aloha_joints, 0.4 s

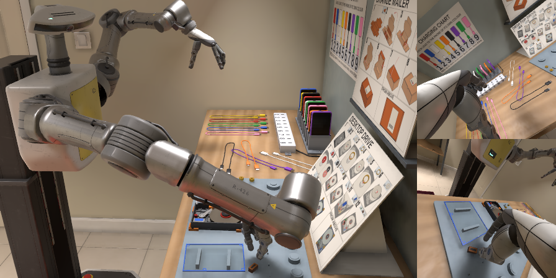R joints 85 57 -120 49 -21 91 43, 634 -361 59, -2 3 -100, -58 81 4, 7, tips 16 34 134, 17 67 135, 7 47 80, -11 44 72. L joints 61 120 -36 137 100 -64 47, 452 419 335, 0 0 -100, -100 0 0, 104, tips 9 10 133, 25 -112 135, 6 -113 135, -11 -113 131. Torso joints 644. Base. Camera 605 -1133 662, -9 92 -38, 100 9 -2
[1.067, 2.089, -0.632, 2.390, 1.743, -1.125, 0.824, 1.00, 0.009, 0.010, 0.133, 0.025, -0.112, 0.135, 0.006, -0.113, 0.135, -0.011, -0.113, 0.131, 1.480, 1.002, -2.087, 0.848, -0.368, 1.587, 0.752, 0.07, 0.016, 0.034, 0.134, 0.017, 0.067, 0.135, 0.007, 0.047, 0.080, -0.011, 0.044, 0.072, 0.644, 0.000, 0.000, 0.000]

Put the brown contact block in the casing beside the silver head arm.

[1.068, 2.090, -0.633, 2.390, 1.743, -1.125, 0.823, 1.00, 0.009, 0.010, 0.133, 0.025, -0.112, 0.135, 0.006, -0.113, 0.135, -0.011, -0.113, 0.131, 1.466, 0.994, -2.087, 0.822, -0.361, 1.578, 0.756, 0.08, 0.015, 0.033, 0.134, 0.017, 0.068, 0.135, 0.007, 0.047, 0.080, -0.011, 0.044, 0.072, 0.644, 0.000, 0.000, 0.000]
